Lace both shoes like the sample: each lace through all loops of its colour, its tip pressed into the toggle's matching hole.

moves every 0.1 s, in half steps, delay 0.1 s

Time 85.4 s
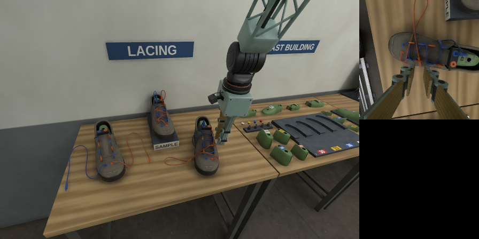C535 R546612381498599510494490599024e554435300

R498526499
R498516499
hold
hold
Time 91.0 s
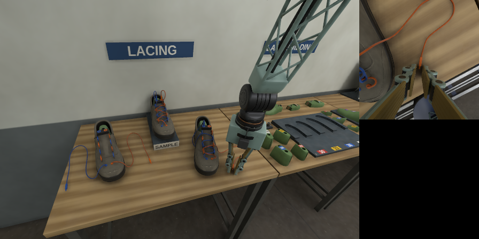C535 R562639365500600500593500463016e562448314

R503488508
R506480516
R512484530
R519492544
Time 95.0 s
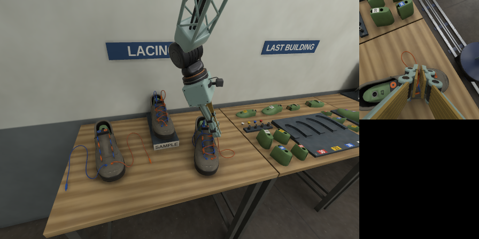C535 R540605383542590491470504405005e530447308

hold
R500498500
hold
hold
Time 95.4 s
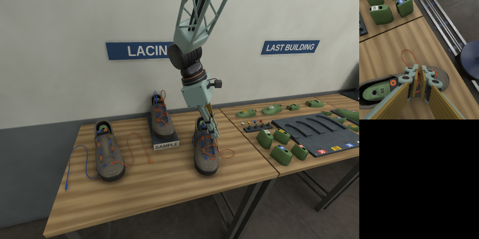C535 R539605383541591492470505405005e529447309

hold
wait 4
R491510500
R483516503500502500500
R480518506502502501500
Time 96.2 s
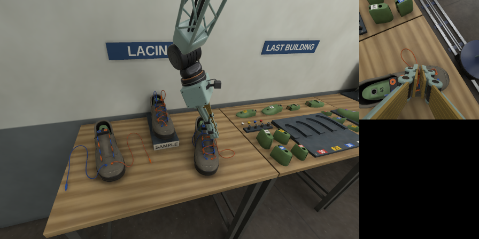C535 R538606383541591491470505405005e529448309

R479516508
R480514506502500505500
R480514506503498508500
R488510503507500519500
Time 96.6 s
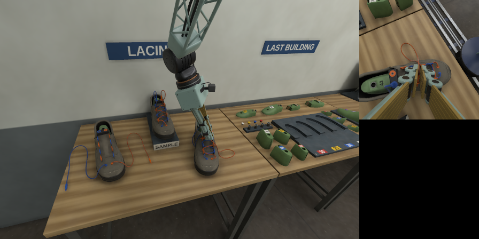C535 R534610385540591492469505405005e526451311

R496510500510500529500
R505506498511500534500
R504504500511500532500
R502504501506500520500
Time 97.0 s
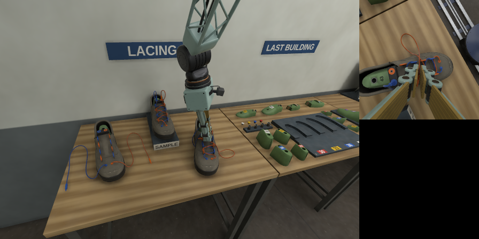C535 R533612385523597499469506405005e533445308

R500500500502500510510
R500500500499500502505
hold
hold
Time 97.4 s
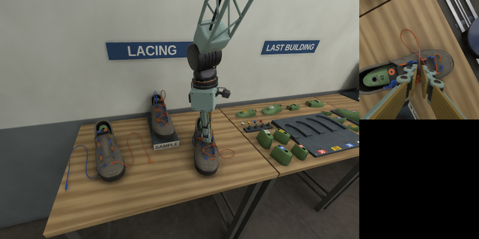C535 R533612385516599500469505405016e538443306

hold
hold
R500496500
R500480500503490504500
R500464500506480507513
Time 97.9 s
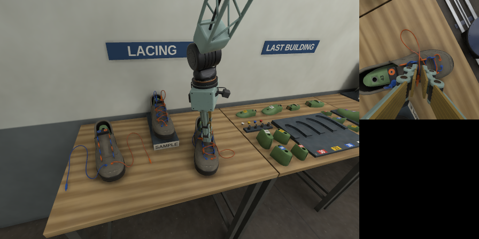C535 R533612385516599500469505405011e538443306

R493460501506474510500
R479470501506472512500
R464484505505470513500
R455496505505470513500
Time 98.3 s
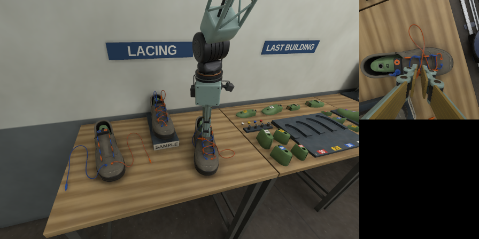C535 R530604385508599507488508401011e541436299

R459512507504476511500
R471520504503484508500
R488528503
R499534502500498504500
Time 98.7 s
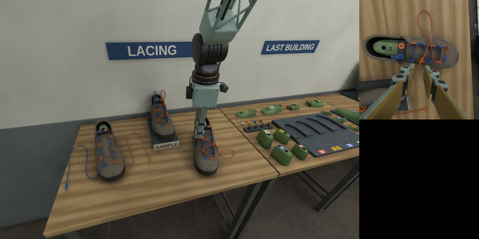C535 R523607386501599511503511401024e540436299

R503534499
R504526497
R503514499
R502504501
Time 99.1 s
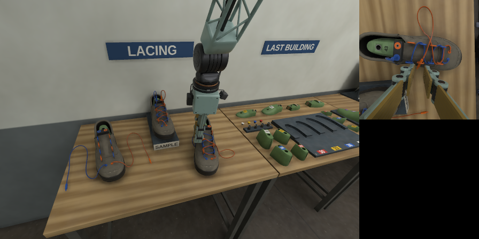C535 R523613386499599510503510401024e540439303

hold
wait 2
R500500500500500500476
hold
hold
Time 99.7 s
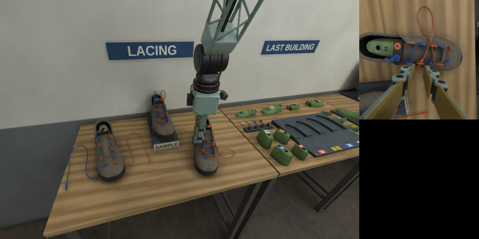C535 R523613386499599511503511401024e540439303

hold
hold
hold
R496500500
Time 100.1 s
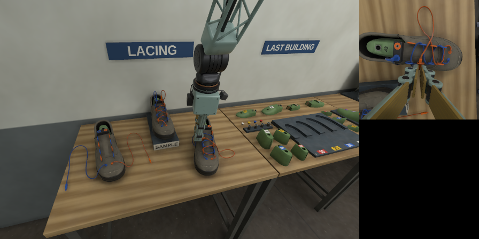C535 R523613386499599510503511401005e540439303

R479498499
R459496498
R446492497501498498500
R442486497500494500500
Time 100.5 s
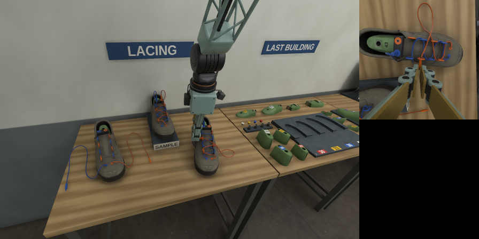C535 R519613386499599510503510401005e538439303

R438468491497486501500
R434450486497478501500
R423424477496466500500
R410402471496458500500
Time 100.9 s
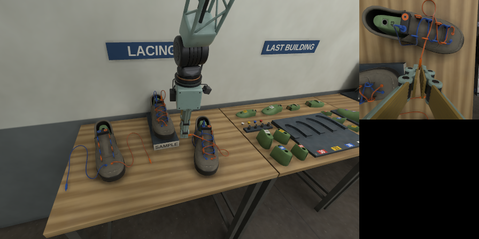C535 R506607384499600510512510401005e531437298

R403388467493452501500
R399386465491450500500
R398388467492450498500
R399388465492450498500
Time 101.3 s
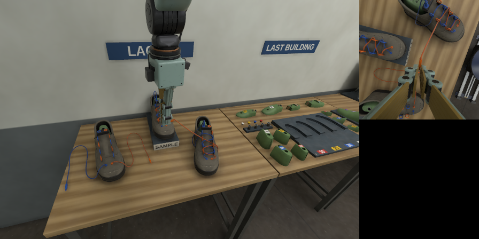C535 R486584378498600506545507411005e525429285

R403388467494450499500
R408396470494454499500
R422414474494462499500
R439438480494468499500
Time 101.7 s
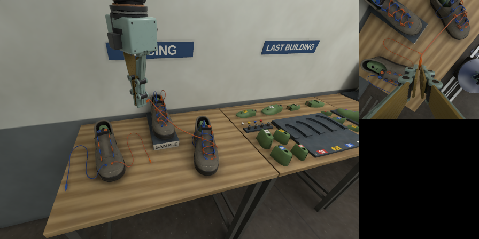C535 R466561370499600503573502432005e519425275

R462480486496470500500
R480520491497472501500
R496564494499470502500
R509594495499464502500
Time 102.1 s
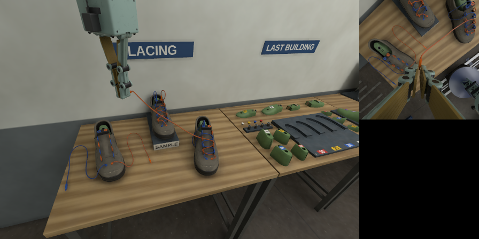C535 R456555367501600500587500450005e514426274

R513624495500458500500
R516644494500452500500
R516652494502448501500
R519654493502446501500
